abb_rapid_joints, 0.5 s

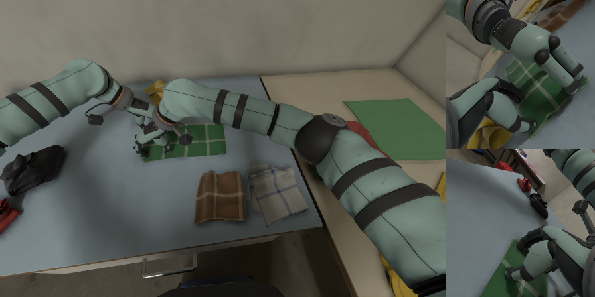R joints 91 18 -65 71 109 -68 -11, 524 146 140, 0 2 -100, -6 100 2, 42, tips 12 11 104, 18 66 105, 4 67 105. L joints 80 55 -59 76 133 -77 -36, 607 153 140, 0 -2 -100, -6 100 -2, 42, tips 12 -12 105, 18 -67 105, 3 -67 105. Torso joints 128. Base. Head -5 38. Camera 224 -7 568, 57 -7 -82, -8 -100 3
T_ROB_R: MoveAbsJ [91.2,18.3,-64.6,70.9,109.5,-68.5,-10.7], vmax, fine, tool0;
T_ROB_R: g_MoveTo 42.4;
T_ROB_R: Set_thumb [12.0,11.5,104.1];
T_ROB_R: Set_index [17.8,66.2,105.3];
T_ROB_R: Set_middle [3.8,66.7,105.1];
T_ROB_L: MoveAbsJ [79.7,54.9,-59.0,76.2,132.7,-76.6,-35.9], vmax, fine, tool0;
T_ROB_L: g_MoveTo 42.3;
T_ROB_L: Set_thumb [12.0,-11.9,104.6];
T_ROB_L: Set_index [17.9,-66.7,105.1];
T_ROB_L: Set_middle [3.1,-66.8,105.5];
Set_torso [128.2];
Set_base [0.0,0.0,0.0];
Set_head [-5.0,38.1];

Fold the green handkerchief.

T_ROB_R: MoveAbsJ [91.1,17.6,-64.6,70.2,109.2,-68.1,-11.1], vmax, fine, tool0;
T_ROB_R: g_MoveTo 0.0;
T_ROB_R: Set_thumb [14.3,42.7,97.2];
T_ROB_R: Set_index [16.8,45.3,100.1];
T_ROB_R: Set_middle [3.7,52.1,102.5];
T_ROB_L: MoveAbsJ [78.9,55.3,-58.5,76.2,133.0,-76.5,-36.8], vmax, fine, tool0;
T_ROB_L: g_MoveTo 0.0;
T_ROB_L: Set_thumb [14.4,-42.1,97.6];
T_ROB_L: Set_index [17.2,-45.2,101.4];
T_ROB_L: Set_middle [3.3,-52.6,102.7];
Set_base [-0.1,-0.1,0.0];
